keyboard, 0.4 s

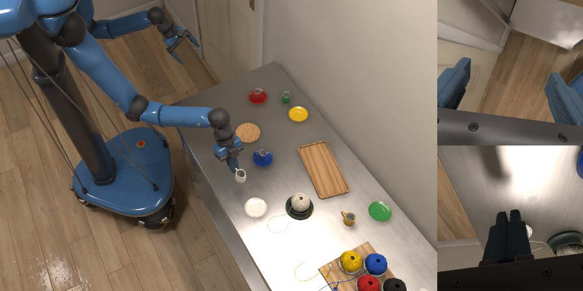R -30 1350 836, 19 94 -29, 83 0 55, 4. L -222 1350 1446, 49 87 -9, -72 35 -60, 94. Base. Camera 1441, -5 82 57, 100 6 0

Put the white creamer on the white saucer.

R> d28 f6 s70 q18 x4
